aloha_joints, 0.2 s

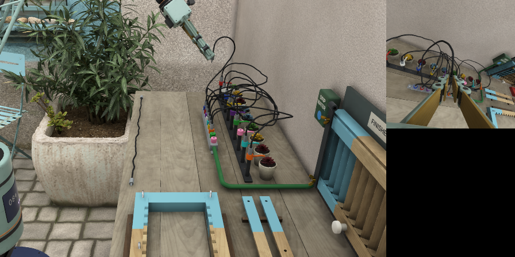R joints -36 26 96 -54 48 62, 847 350 322, 63 -28 -72, 1 -93 37, 12. Torso joints 38. Base. Camera 659 -1165 756, 9 89 -45, 100 -7 5
[-0.635, 0.460, 1.671, -0.945, 0.832, 1.086, 0.07, 0.038, 0.000, 0.000, 0.000]

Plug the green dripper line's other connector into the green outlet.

[-0.649, 0.463, 1.837, -1.148, 0.790, 1.345, 0.04, 0.038, 0.000, 0.000, 0.000]
